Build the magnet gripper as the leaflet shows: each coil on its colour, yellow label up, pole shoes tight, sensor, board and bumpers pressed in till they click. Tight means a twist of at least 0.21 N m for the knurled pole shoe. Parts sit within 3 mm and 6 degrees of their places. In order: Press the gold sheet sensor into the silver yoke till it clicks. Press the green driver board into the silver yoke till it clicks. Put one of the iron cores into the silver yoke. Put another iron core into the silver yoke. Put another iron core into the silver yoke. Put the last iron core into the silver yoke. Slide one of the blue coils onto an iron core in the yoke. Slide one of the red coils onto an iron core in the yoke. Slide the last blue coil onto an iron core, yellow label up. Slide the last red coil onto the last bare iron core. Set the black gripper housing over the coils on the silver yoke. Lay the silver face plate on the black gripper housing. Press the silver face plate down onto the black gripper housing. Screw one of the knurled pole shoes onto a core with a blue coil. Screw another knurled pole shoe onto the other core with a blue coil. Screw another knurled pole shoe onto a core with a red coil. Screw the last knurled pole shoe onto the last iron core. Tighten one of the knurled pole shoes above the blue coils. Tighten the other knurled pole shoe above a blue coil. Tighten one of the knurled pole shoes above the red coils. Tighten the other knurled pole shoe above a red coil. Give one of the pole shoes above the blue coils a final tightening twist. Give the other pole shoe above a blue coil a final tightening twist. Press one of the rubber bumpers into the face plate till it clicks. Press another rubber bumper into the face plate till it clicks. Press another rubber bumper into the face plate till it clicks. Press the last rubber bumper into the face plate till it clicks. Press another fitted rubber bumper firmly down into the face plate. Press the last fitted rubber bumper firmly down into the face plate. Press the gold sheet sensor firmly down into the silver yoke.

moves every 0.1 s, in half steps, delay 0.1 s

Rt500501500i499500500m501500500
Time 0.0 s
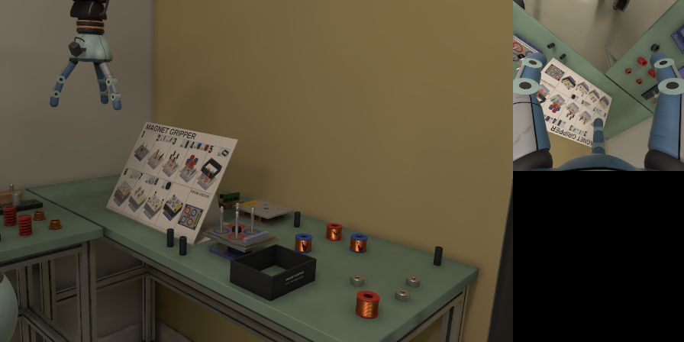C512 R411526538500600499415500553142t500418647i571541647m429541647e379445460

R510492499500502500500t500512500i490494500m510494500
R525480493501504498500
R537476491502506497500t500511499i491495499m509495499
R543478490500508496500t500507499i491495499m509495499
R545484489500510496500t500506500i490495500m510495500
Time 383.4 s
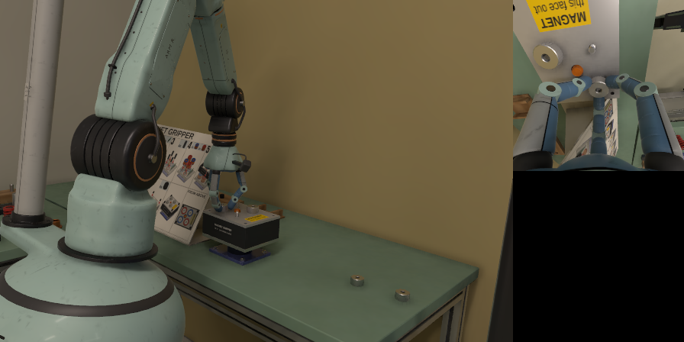C512 R487586545500600500400500495023t500481646i517509646m483511647e470454495

R500498500500612500500
R502498501502612501500
R503500499502610501500
R503500499501610503500i483493491m516487490
R502500501499610502500
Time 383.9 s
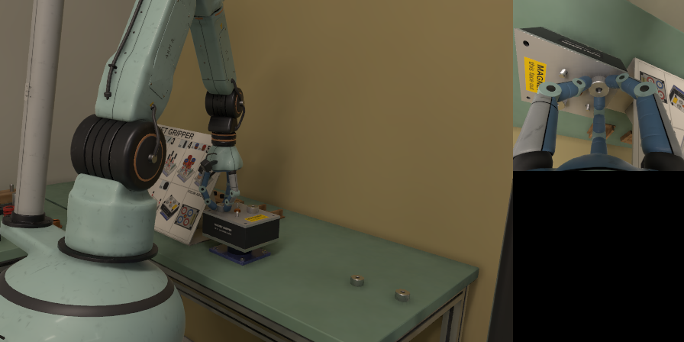C512 R487586545500600500455500589023t500481646i518509646m484511647e470454495

R502500501500612500500
R502498501502610501500
R503498499502610501500
R503500499502612501500
R502500501499612502500i481493491m515487491
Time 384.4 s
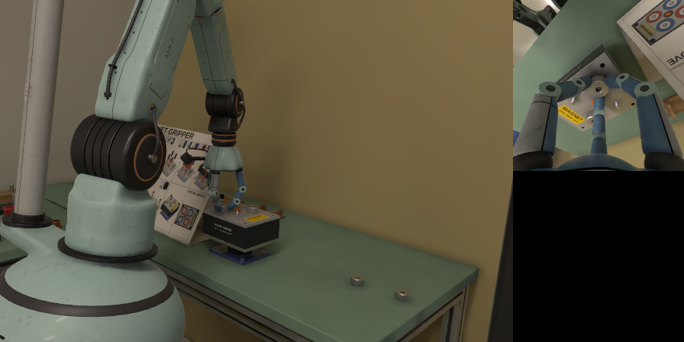C512 R487586545500600500546500589023t500481646i518509646m484511647e470454495

R503498499499612502500
R503498499502610501500
R501500498502610501500
R501500498500610500500
R501498498500610500500
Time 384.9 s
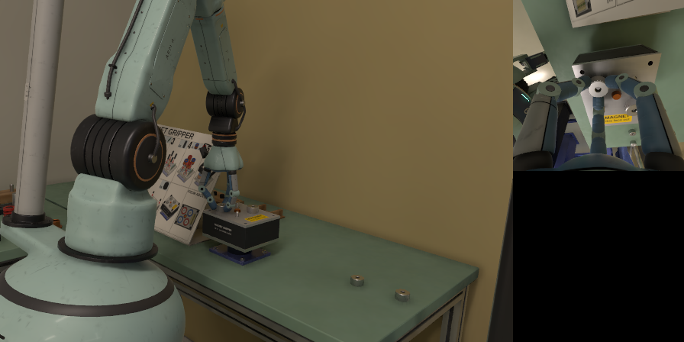C512 R487586545500600500600500494023t500480646i517509646m483510647e470455495

R501498498502610501500
R501500498502610501500
R501500498500612500500
R500498500499610502500
R500500500501610503500i483494492
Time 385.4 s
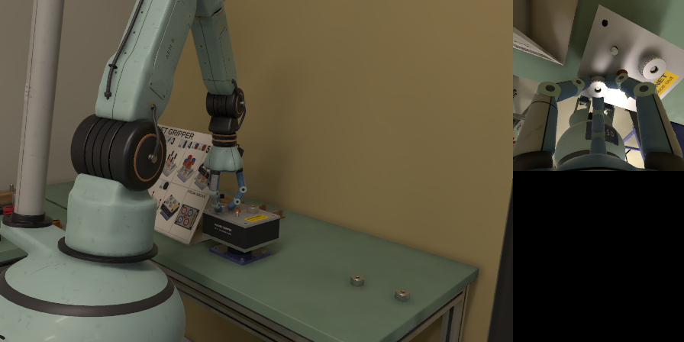C512 R487586545500600500545500411023t500480646i517509646m483509647e470455495

R501500498500604500500
R500498500500564500500
hold
R502500501500504500500t500512495i486495493m514490493
Rt500510496i488496494m512491494
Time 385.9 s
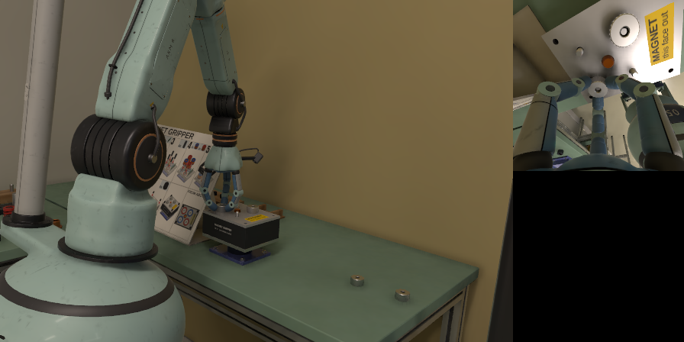C512 R487586545499600500487500401023t500480646i516509646m482509647e470455495

hold
Rt500507497i491497496m510493495
Rt500503499i497499499m504498499
R500500500501498498500t500499500i501500500m499500500
R500500500501496498500t500497500i503501500m498501500
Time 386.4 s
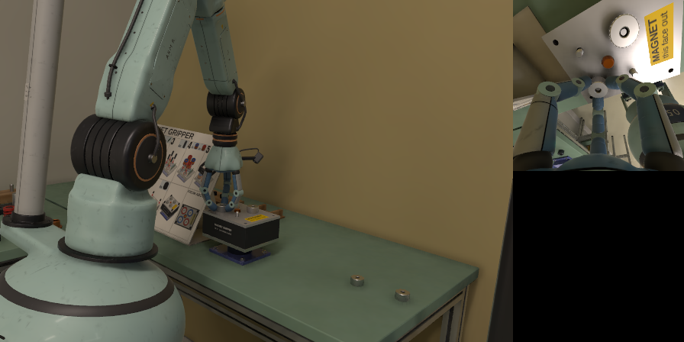C512 R487586545499600500487500401025t500480647i517510646m481510648e470455495

R500500500500486500500t500495500i504502500m496502500
R500498500500448500500
R500496500498410499500t500498500m497502500
R501496498499392497500m499501499
R500498500501388498500i501501500
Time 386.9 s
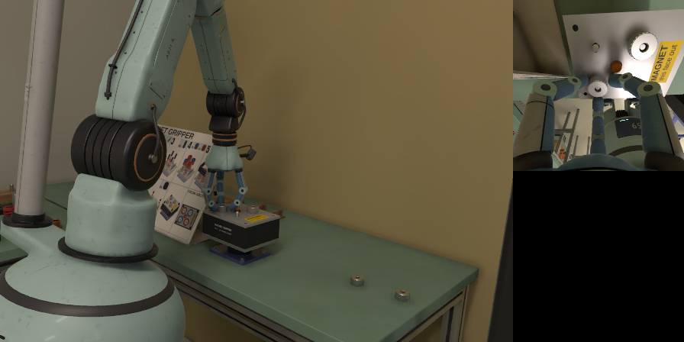C512 R487585545500600500544500410034t500475647i521512646m477512648e470454494

R500500500500386500500m501500499
R500500500500388500500
R500500500500388500500
R500500500501386498500
R500500500501390498500
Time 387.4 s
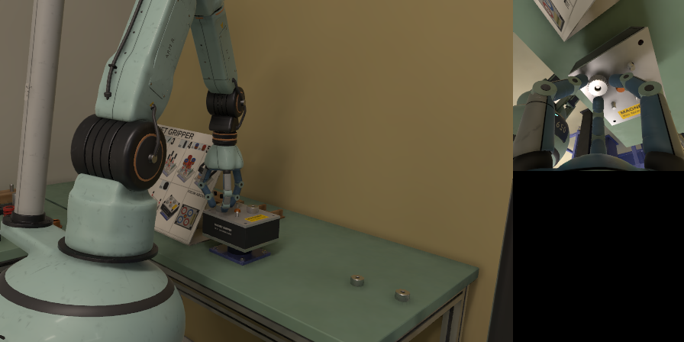C512 R487585545500600501600500495035t500475647i522513646m478513647e470454494

R500500500498388499500
R500500500498388499500
R500500500500390500500
R500500500500388500500
R500500500499388497500
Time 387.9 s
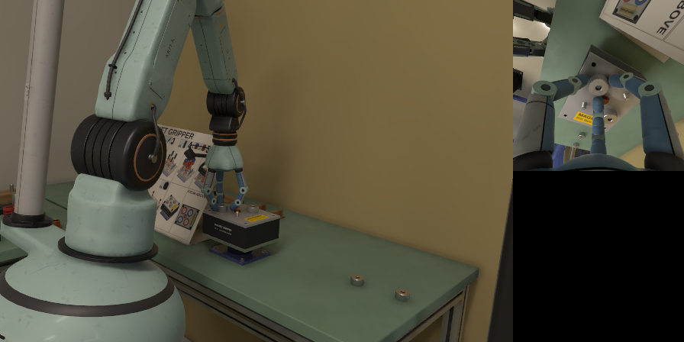C512 R487585545499600500553500585035t500475647i522513646m478513647e470454494

R500500500499388497500
R500500500500388500500
R500500500500388500500
R500500500498388499500
R500500500499388497500
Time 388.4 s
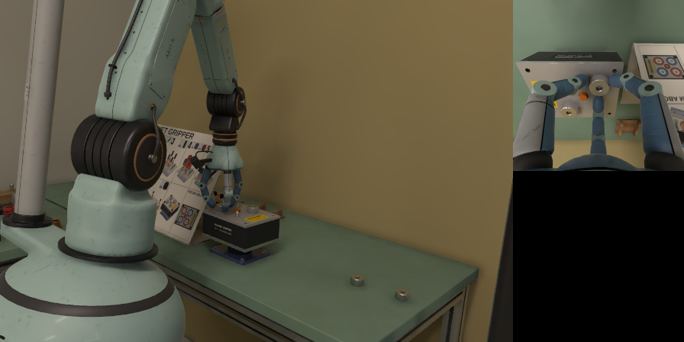C512 R487585545500600500452500587035t500475647i522513646m478513647e470454494

R500500500501388498500
R500502500498388499500
R500504500498390499500
R500504500500390500500
R500502500501396498500
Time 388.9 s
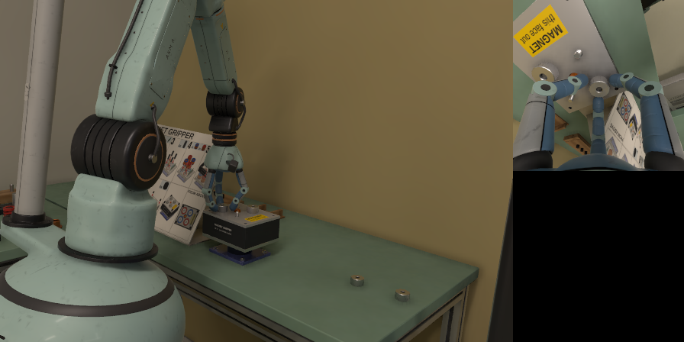C512 R487586545500600500400500501035t500475647i522513646m478513647e470455495

R500500500501434498500
R500498500500478500500
hold
R500500500
Rt500505500i496497500m505498500
hold
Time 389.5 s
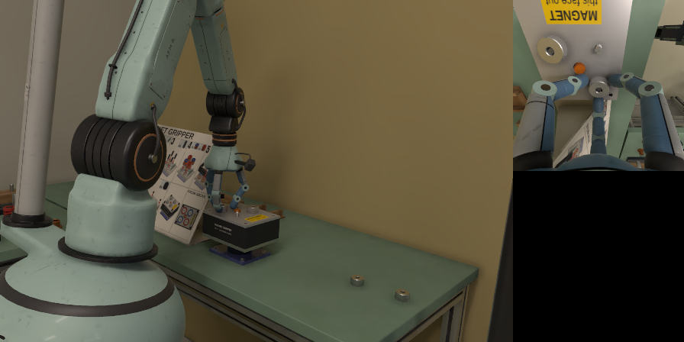C512 R487586545500600500404500471035t500475647i522513646m478513647e470454495

Rt500505500
R500500500500502500500t500505500i496497500m501500500
R500500500500504500500t500501499i499500499m502499499
R500500500500506500500t500506497i492496496m509494496
R500500500500514500500t500510495i487493493m515491493
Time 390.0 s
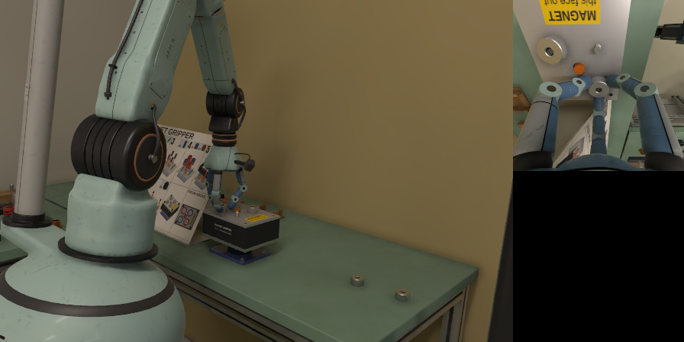C512 R487586545500600500404500474026t500480647i518510647m481512647e470454495

R500500500500552500500t500511495i486492493
R500500500500590500500i487493494
R501500498500606500500i486493493m514491492
R501500498499610502500t500512495i484492492m515490492
R500500500501610503500t500513494i482491491m517488490
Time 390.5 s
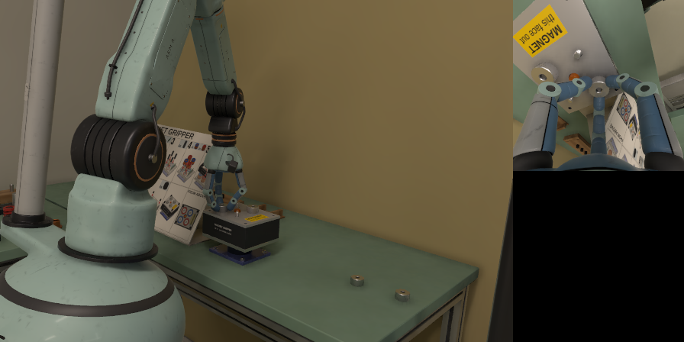C512 R487586545500600500409501541023t500481646i518509646m483511646e470455495

R500500500502612501500t500514494i481491490m518488490
R500498500500612500500
R502498501499612502500
R502500501502610501500
R502500501502610501500
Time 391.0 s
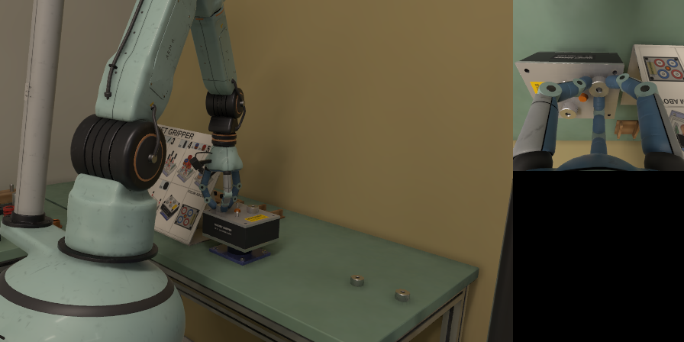C512 R487586545500600499480501598023t500481646i518509646m483511646e470455495

R502498501502612501500
R502498501502608501500
R502500501500584500500t500514493i480492490m516488490
R503500499500560500500
R503498499502550501500
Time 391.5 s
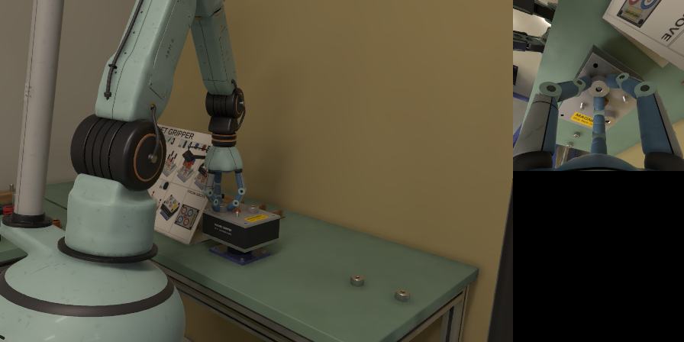C512 R487586545500600500573500569023t500481646i518509646m484511646e470455495

R503498499502548501500
R502500501500548500500
R502500501500548500500i478494489m514486490
R502498501500548500500
R503498499500546500500
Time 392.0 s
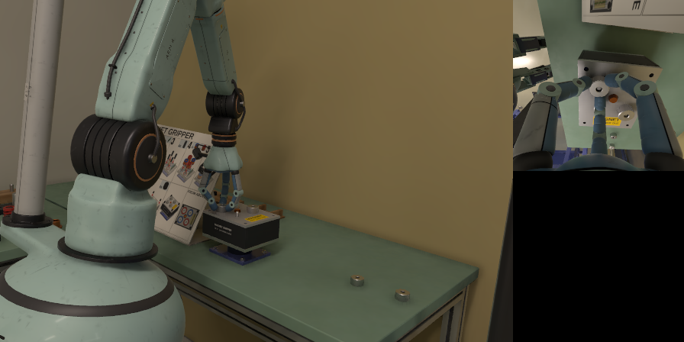C512 R487586545500600500596500529023t500481646i519507646m485512646e470455495

R503500499502534501500i477497490m513485491
R500500500500484500500
Ri476499489m512484491
hold
hold
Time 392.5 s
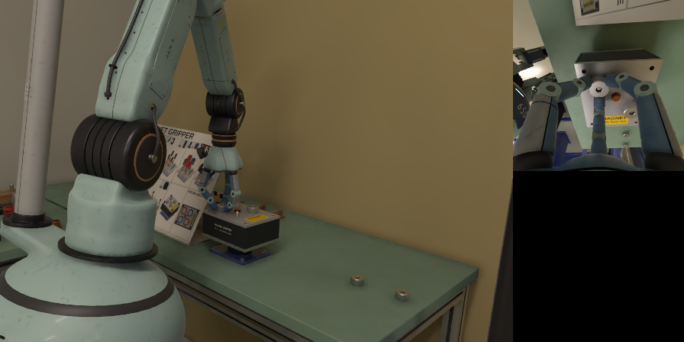C512 R487586545500600500597500524023t500481646i518508646m483511646e470455495

hold
Rt500507497i489497496m508492496
R501498498t500500501i499500500m501500500
Rt500498500i502501500m498501500
Rt500496500i503503500m496502500
Rt500492499i506505499m492503499
Rt500491500i506507500m493503500
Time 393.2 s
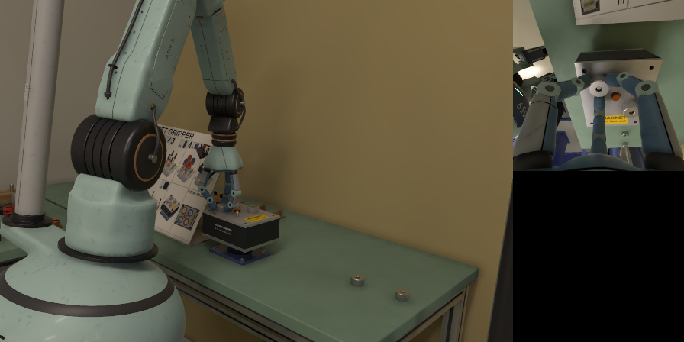C512 R487586545500600500597500524030t500478646i521509646m481512646e470454495

Rt500494500i504505500
hold
hold
R500498500
R504486498
R509466496
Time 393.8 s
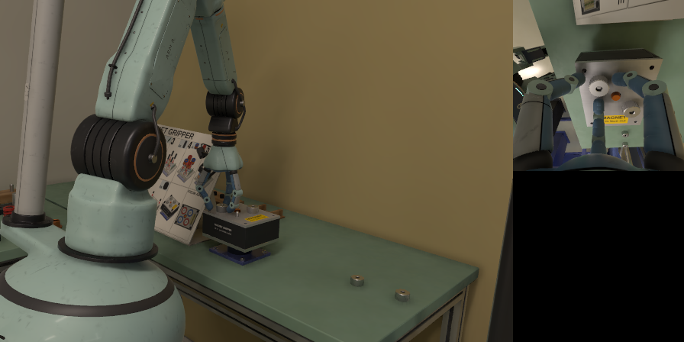C512 R487585545500600500597500524043t500470646i526515646m475515646e469454494

R529460484
R561470470
R584484458500502500500
R593494454
R594498452498504499500
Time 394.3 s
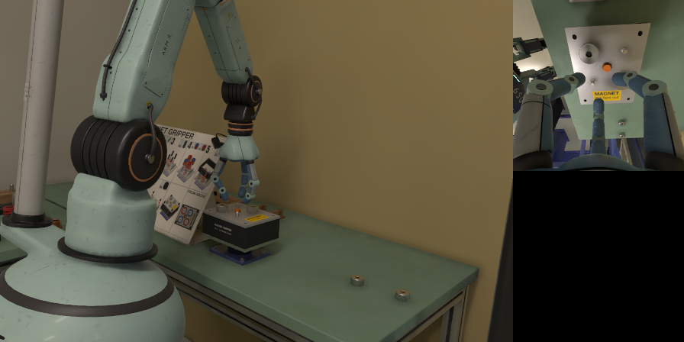C512 R501578538499600500597501523043t500470646i526515646m475515646e472452487

R597500451499504497500
R597500451499504497500
R597500451498504499500
R595500450498504499500
R597502451499504497500
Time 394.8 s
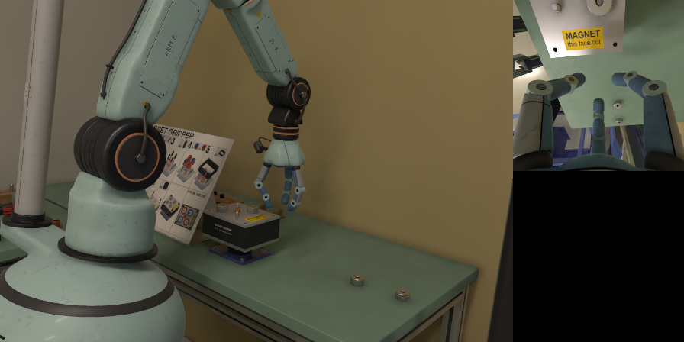C512 R527578525499600501598501520043t500470646i526515646m475515646e481454485

R597502451499504497500
R594504452499504497500
R594512452498504496500
R590528454498504499500
R576548463498504499500
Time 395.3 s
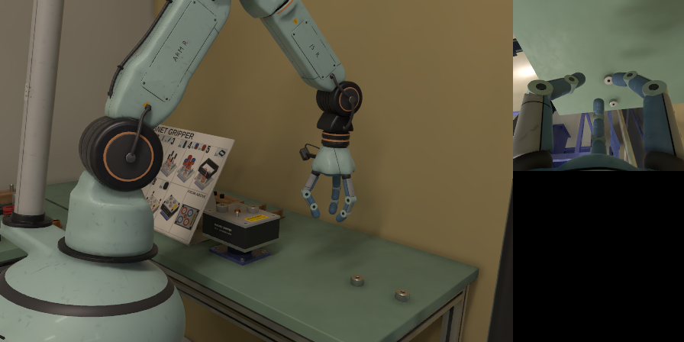C512 R553580512500600500599500516043t500470646i526515646m475515646e496461484

R560568472
R539576480499502497500
R519568490
R506548497
R500522500
